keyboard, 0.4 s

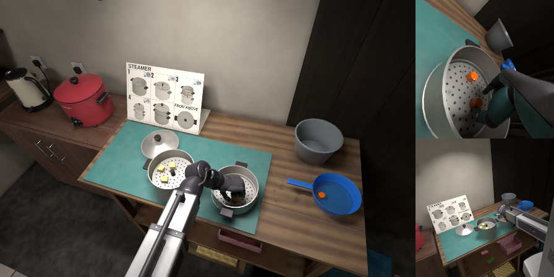R 49 841 409, 14 96 -24, 92 -3 39, 19, tips 15 21 122, 15 74 123, 6 36 87, -9 31 78, -18 32 70. Base. Camera 889, -5 77 64, 100 7 0

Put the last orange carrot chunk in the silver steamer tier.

> d52 r55 s3 i7 q2 j5
